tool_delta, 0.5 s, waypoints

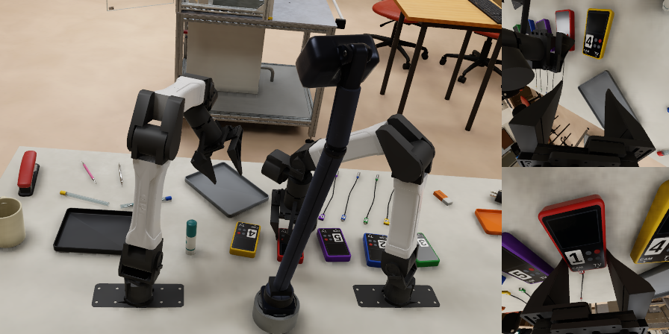R 198 951 1092, 2 97 24, -100 1 5, 65. L 20 818 1156, 56 82 -5, -81 56 18, 75. Camera 967, 6 56 83, 99 -10 0

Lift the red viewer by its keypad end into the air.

R498499490500500500495 L497496502502500500466
